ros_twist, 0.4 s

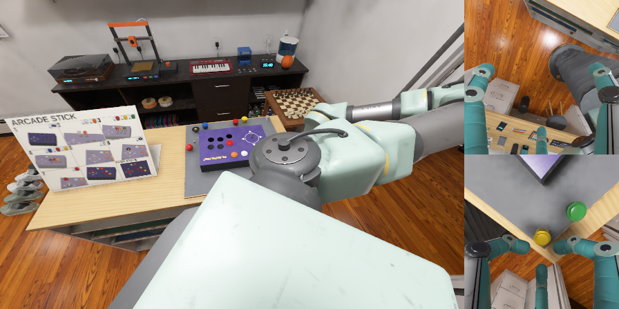R -9 -498 81, 0 0 -100, -64 -76 1, 37, tips 0 -26 132, 23 13 132, -23 13 133. L 402 207 472, 0 0 -100, 0 -100 0, 142, tips 0 82 147, 71 -41 147, -71 -41 147. Base. Head -62 52. Camera 57 -68 604, 29 -55 -79, -89 -46 0

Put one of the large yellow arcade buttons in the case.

right_twist: {linear: {x: -0.002, y: -0.003, z: -0.051}, angular: {x: 0.00, y: 0.00, z: 0.00}}
right_gripper: {position: 0.037}
right_thumb: {thumb_x: 0.000, thumb_y: 0.000, thumb_z: 0.000}
right_index: {index_x: 0.000, index_y: 0.000, index_z: 0.000}
right_middle: {middle_x: 0.000, middle_y: 0.000, middle_z: 0.000}
left_twist: {linear: {x: 0.000, y: 0.000, z: 0.000}, angular: {x: 0.00, y: 0.00, z: 0.00}}
left_gripper: {position: 0.142}
left_thumb: {thumb_x: 0.000, thumb_y: 0.000, thumb_z: 0.000}
left_index: {index_x: 0.000, index_y: 0.000, index_z: 0.000}
left_middle: {middle_x: 0.000, middle_y: 0.000, middle_z: 0.000}
cmd_vel: {linear: {x: 0.000, y: 0.000}, angular: {z: 0.000}}
head: {pan: 0.00, tilt: 0.00}
